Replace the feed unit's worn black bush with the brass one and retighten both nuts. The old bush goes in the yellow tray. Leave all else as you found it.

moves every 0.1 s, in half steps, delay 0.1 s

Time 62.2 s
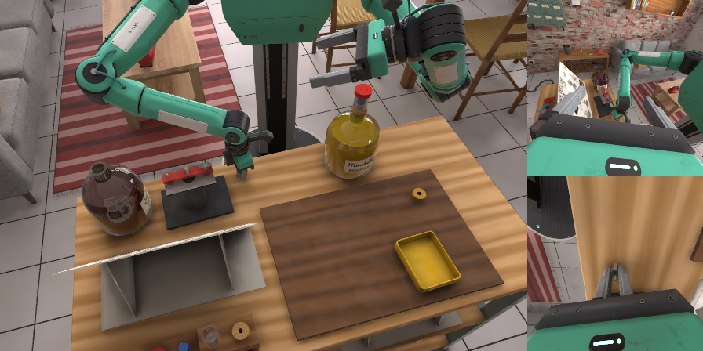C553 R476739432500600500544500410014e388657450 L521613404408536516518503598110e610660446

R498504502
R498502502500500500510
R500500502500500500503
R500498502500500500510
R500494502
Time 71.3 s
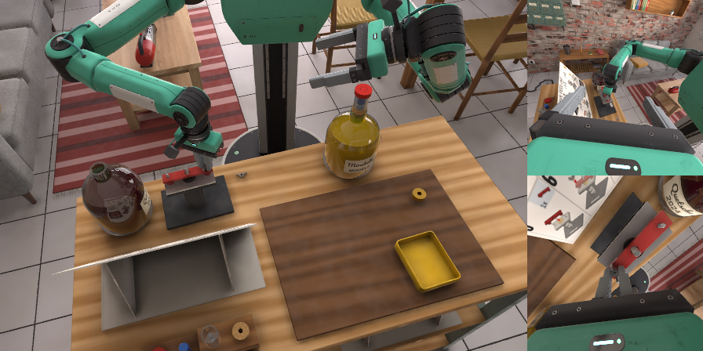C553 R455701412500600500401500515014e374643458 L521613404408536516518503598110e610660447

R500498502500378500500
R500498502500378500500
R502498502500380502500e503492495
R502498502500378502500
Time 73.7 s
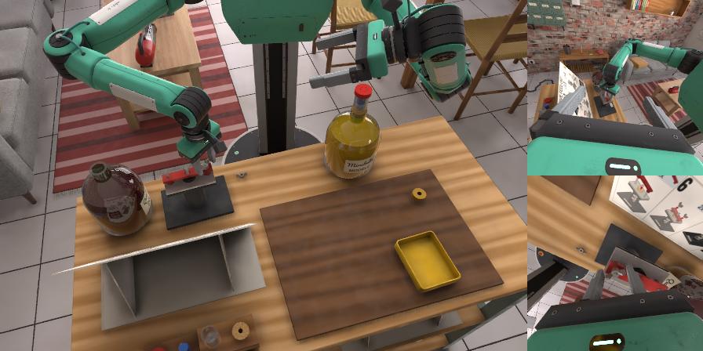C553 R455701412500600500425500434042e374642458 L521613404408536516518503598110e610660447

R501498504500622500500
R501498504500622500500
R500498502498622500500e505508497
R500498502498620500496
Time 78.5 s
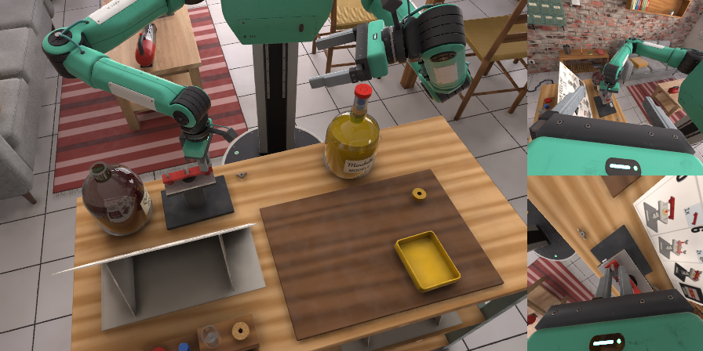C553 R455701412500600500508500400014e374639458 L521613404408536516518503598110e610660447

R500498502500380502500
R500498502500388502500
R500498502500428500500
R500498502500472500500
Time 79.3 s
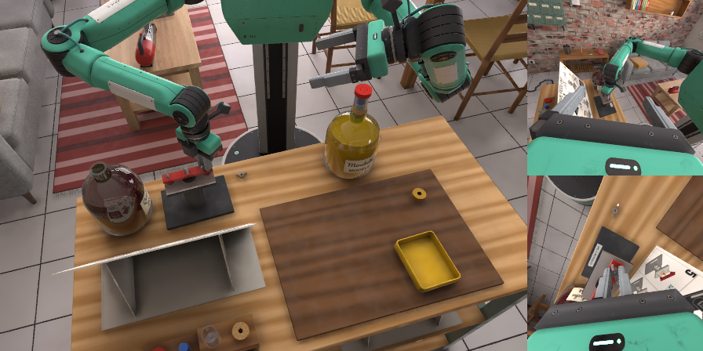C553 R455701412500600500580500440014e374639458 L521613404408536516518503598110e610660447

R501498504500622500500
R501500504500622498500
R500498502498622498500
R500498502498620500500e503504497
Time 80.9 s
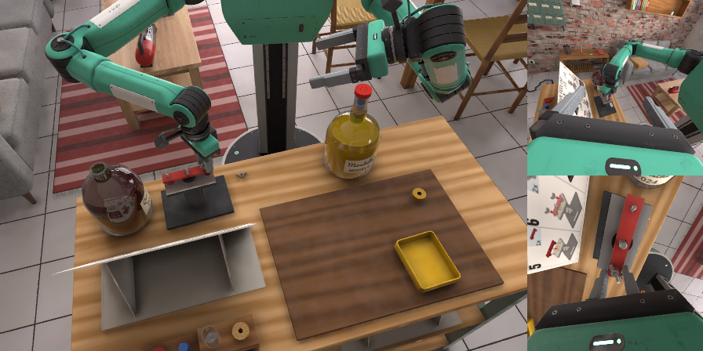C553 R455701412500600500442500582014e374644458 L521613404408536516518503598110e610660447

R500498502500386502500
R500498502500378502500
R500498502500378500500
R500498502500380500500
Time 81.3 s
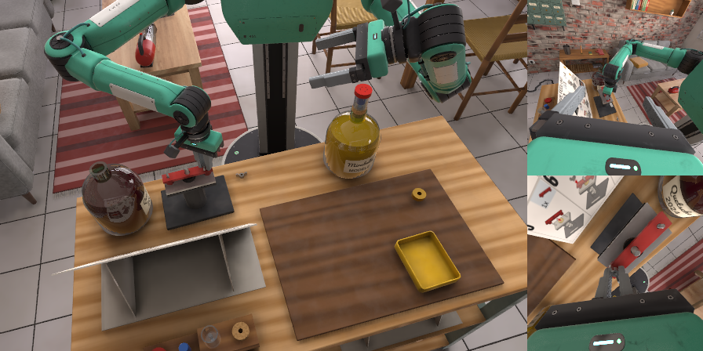C553 R455701412500600500401500515014e374643458 L521613404408536516518503598110e610660447

R500498502500378500500e505488495
R500498502500378502500
R500498502500378502500
R500498502500378502500
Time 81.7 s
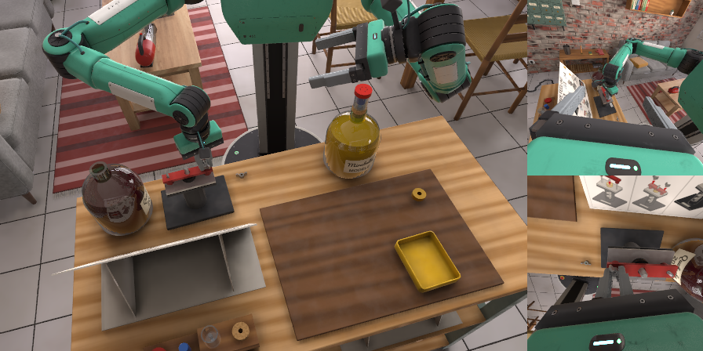C553 R455701412500600500427500432014e374641458 L521613404408536516518503598110e610660447

R500498502500380500500
R500498502502378500500
R500498502500378502500e505492495
R500498502500378502500
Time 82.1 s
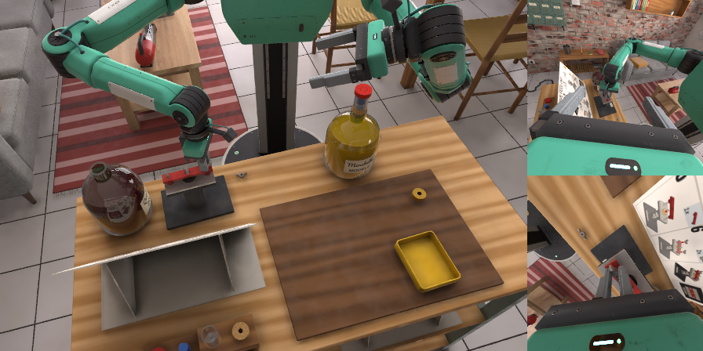C553 R455701412500600500507500400014e374640458 L521613404408536516518503598110e610660447

R500498502500378502500
R500498502500394500528
R500498502500478500500
R501498504500568500500e507500494
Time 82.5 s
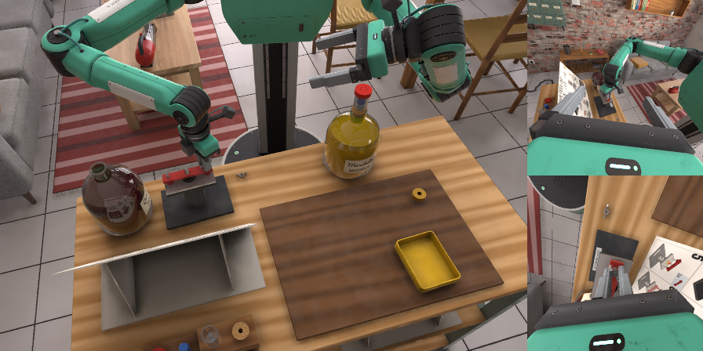C553 R455701412500600500575499434031e374639458 L521613404408536516518503598110e610660447

R501498504500612500500
R500498502500622500500
R500498502500622500500
R500498502498622498500e505506497
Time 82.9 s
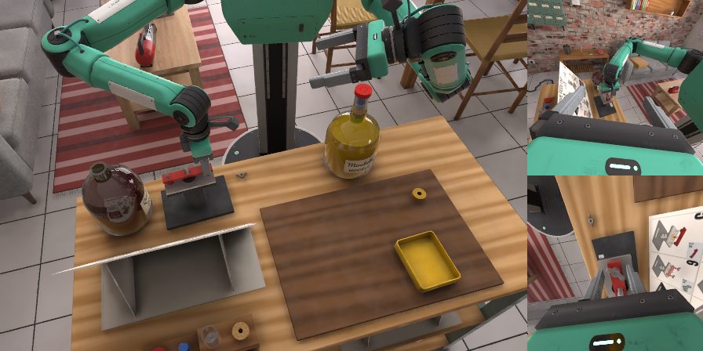C553 R455701412500600500504500400042e374640458 L521613404408536516518503598110e610660447

R500500502498622498500
R500498502500622500500
R500498502500620500500e503506497
R500498502498620500500
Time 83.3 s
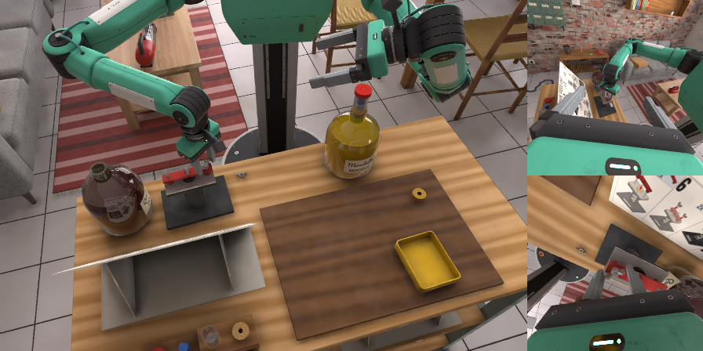C553 R455701412500600500424500435042e374642458 L521613404408536516518503598110e610660447

R500498502498622500500
R501498504500622498496e505506497
R500498502500622498500
R500498502500604500462
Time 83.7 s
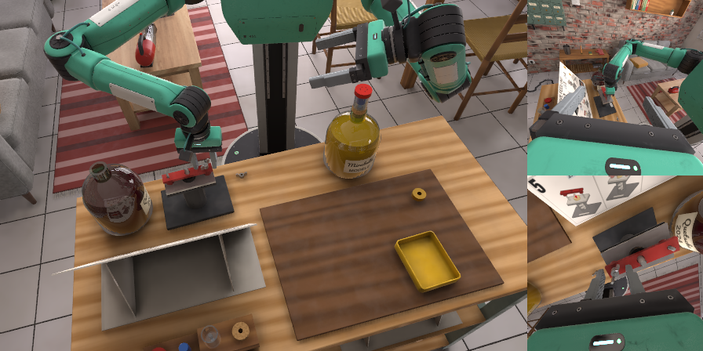C553 R455701412500600500402500519038e374643458 L521613404408536516518503598110e610660447

R500498502500522500500
R501500504500432500500
R501500504500386502500e503490495
R501500504500378502500
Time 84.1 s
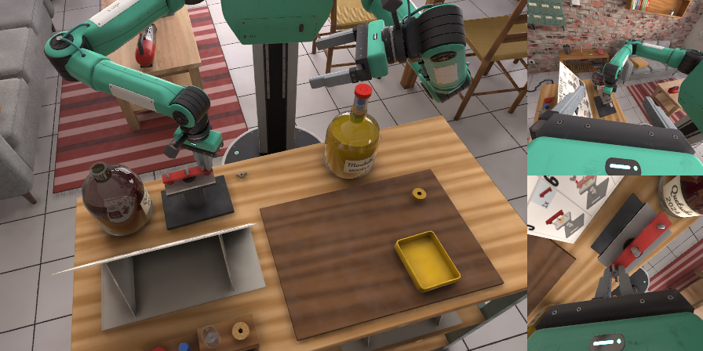C553 R455701412500600500401500515014e374642458 L521613404408536516518503598110e610660447

R500498502500378500500
R500498502500378500500
R500498502500378502500
R500498502500378502500e505492495
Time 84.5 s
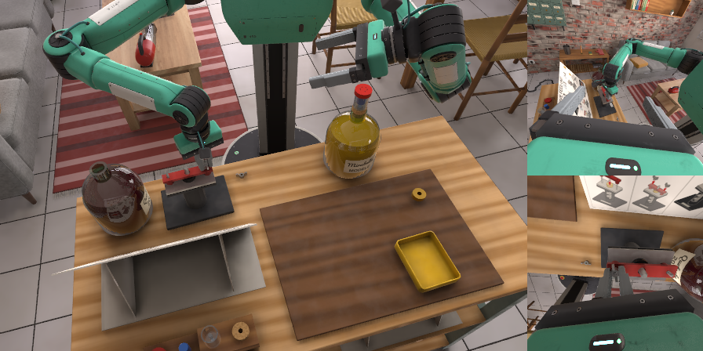C553 R455701412500600500427500432014e374641458 L521613404408536516518503598110e610660447

R500498502500378502500
R500498502500380500500
R500498502502380500500
R500498502500378502500e505492495
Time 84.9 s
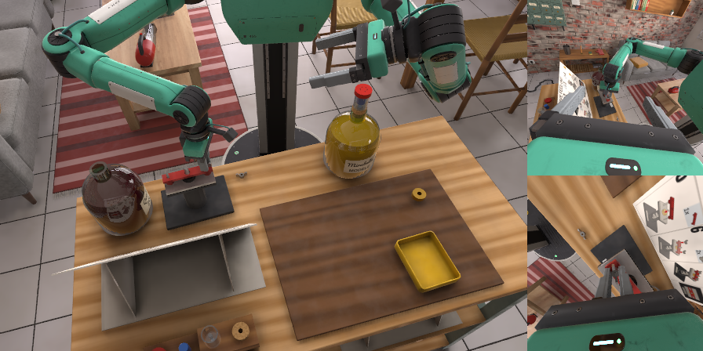C553 R455701412500600500507500400014e374640458 L521613404408536516518503598110e610660447

R500498502500378502500
R500498502500386502500
R500498502500428500500
R500498502500474500500
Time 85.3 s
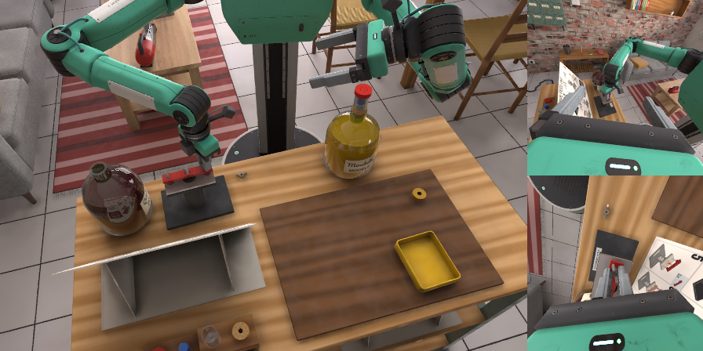C553 R455701412500600500579500439014e374639458 L521613404408536516518503598110e610660447

hold
hold
R500498502500548500528
R500498502500598500500e502500498
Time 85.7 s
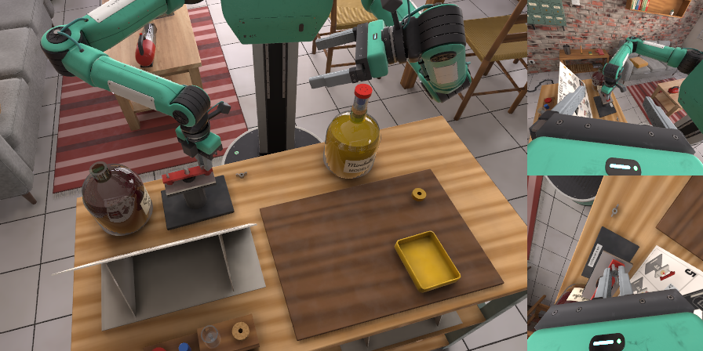C553 R455701412500600500579500439015e374639458 L521613404408536516518503598110e610660447

R500498502500620500500
R500498502500622500500
R501500504500622500500
R500498502498622498500
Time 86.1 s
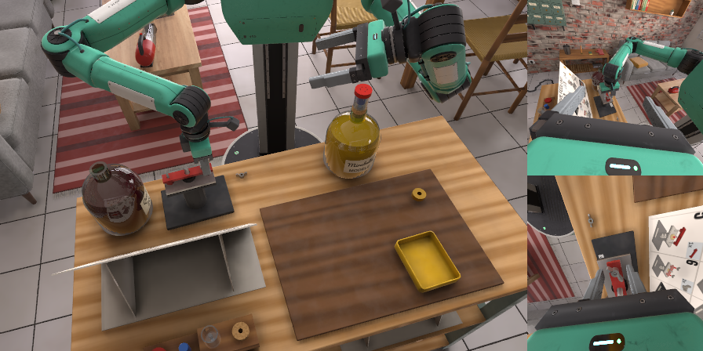C553 R455701412500600501504501400042e374640458 L521613404408536516518503598110e610660447

R500498502498622498500e500502500
R500498502500622500500
R500498502500620500500
R500498502498620500500
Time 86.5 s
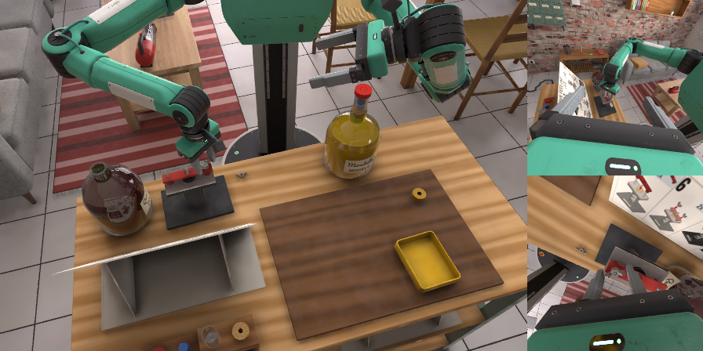C553 R455701412500600500424500435042e374641458 L521613404408536516518503598110e610660447

R501500504498620500500
R501498504500622500500e503504497
R500498502500622498500
R500498502498622500496
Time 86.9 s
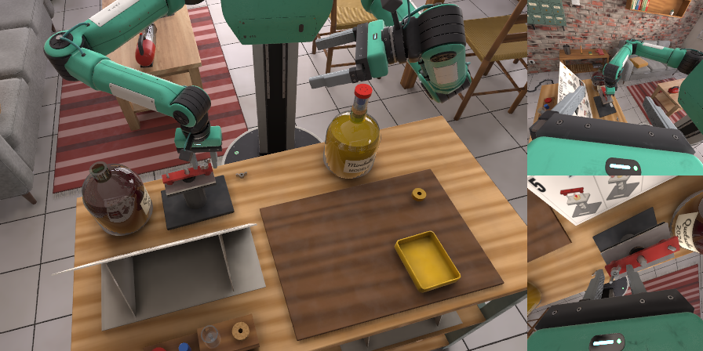C553 R455701412500600500402500519042e374643458 L521613404408536516518503598110e610660447

R500498502500622500500
R502498502500604500461e503504497
R500498502500522500500
R500498502500432500500
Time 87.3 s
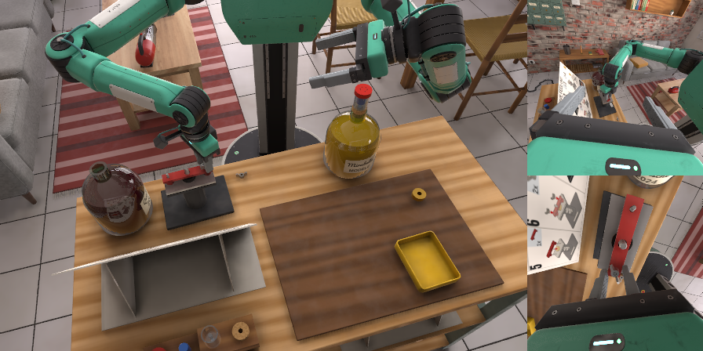C553 R455701412500600500442500582014e374644458 L521613404408536516518503598110e610660447

R500498502500388500500
R500498502500378500500
R500498502500378500500e505492495
R500498502500378502500
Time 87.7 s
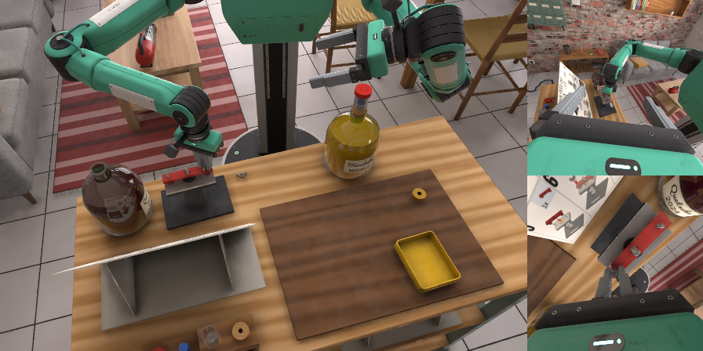C553 R455701412500600500401500515014e374642458 L521613404408536516518503598110e610660447

R500498502500378502500
R500498502500378500500
R500498502500378500500e505490495
R500498502500380502500
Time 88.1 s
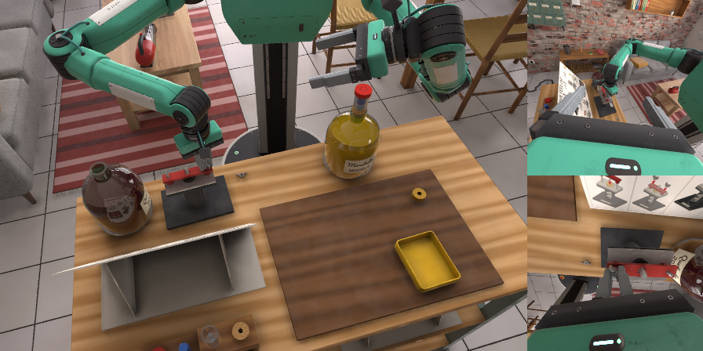C553 R455701412500600500427500432014e374641458 L521613404408536516518503598110e610660447

R500498502500378502500
R500498502500378500500
R500498502500378500500
R500498502500380502500e505492495
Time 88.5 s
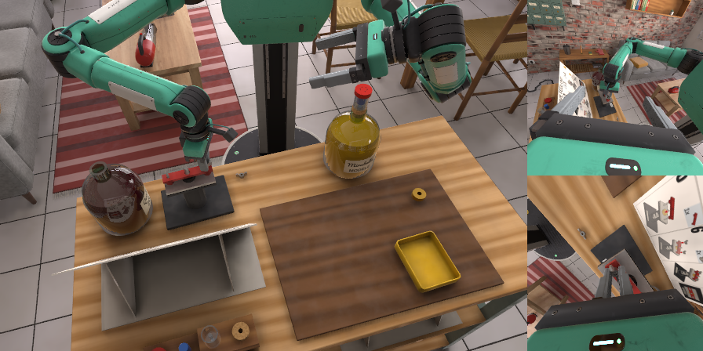C553 R455701412500600500508500400014e374640458 L521613404408536516518503598110e610660447

R500498502500380502500
R500498502500396502528
R500498502500478500500
R500498502500568500500
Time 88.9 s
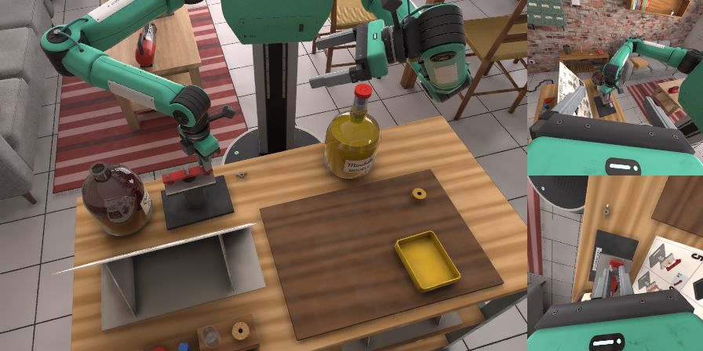C553 R455701412500600500575500433037e374639458 L521613404408536516518503598110e610660447

R501498504500612500500e502500498
R501498504500622500500
R500498502500622498500
R500498502500622498500
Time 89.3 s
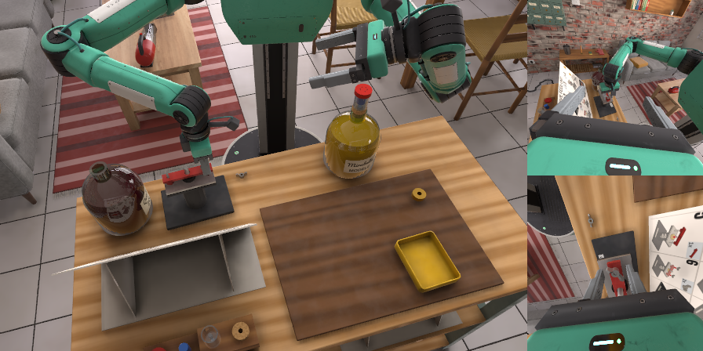C553 R455701412500600500504500400042e374640458 L521613404408536516518503598110e610660447

R500498502498622500500
R500498502498620500500e503504497
R500498502500622500500
R500498502500622500500
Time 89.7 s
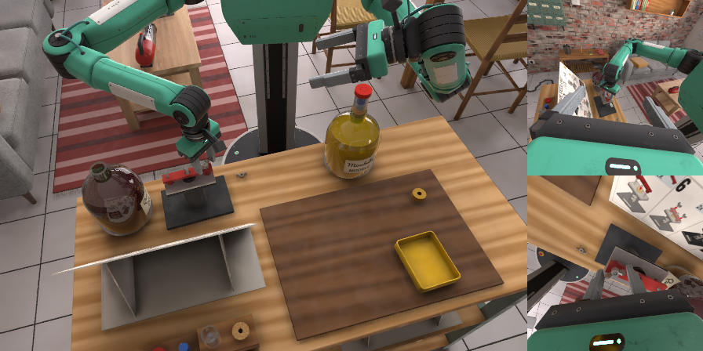C553 R455701412500600500424500435042e374641458 L521613404408536516518503598110e610660447

R501500504498620500500
R500498502498622500496e503504497
R500498502500622498500
R502498502500604498462
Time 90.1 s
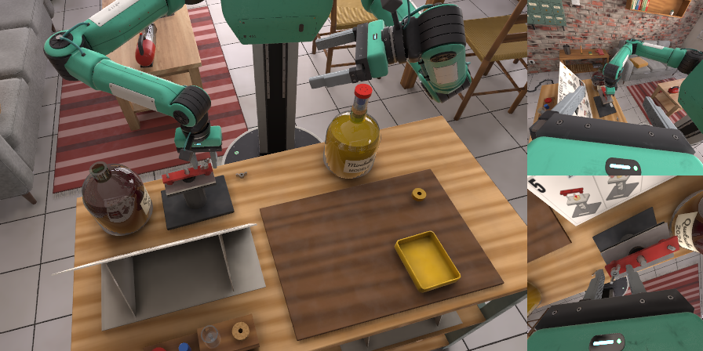C553 R455701412500600500402500519038e374643458 L521613404408536516518503598110e610660447

R500498502500520500500
R500498502500432502500
R500498502500388502500e503490495
R500498502500378500500
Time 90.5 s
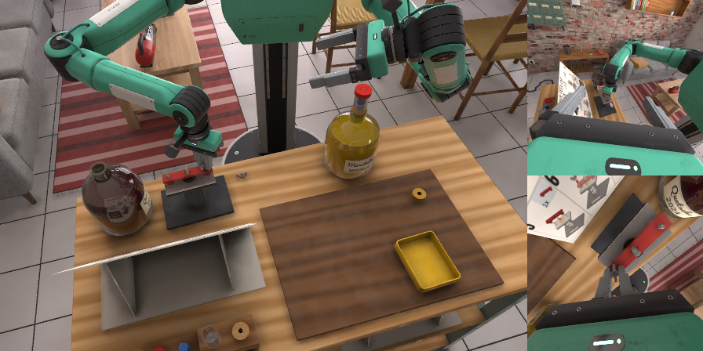C553 R455701412500600500401500516014e374642458 L521613404408536516518503598110e610660447

R500498502500378500500
R500498502500378502500
R500498502500378502500e503488495
R500498502500380500500
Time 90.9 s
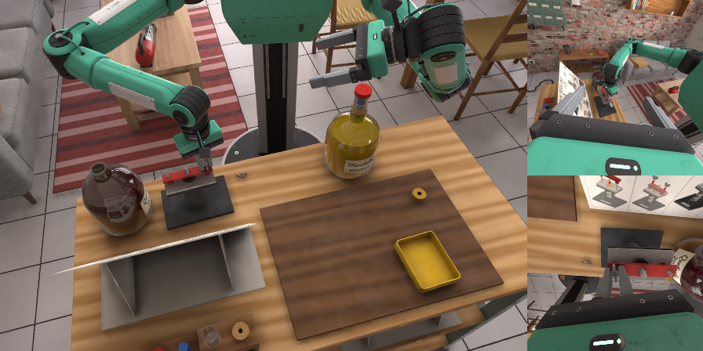C553 R455701412500600500427500432014e374641458 L521613404408536516518503598110e610660447

R500498502500378500500
R500498502500378502500
R500496502500378502500
R500494502500378500500
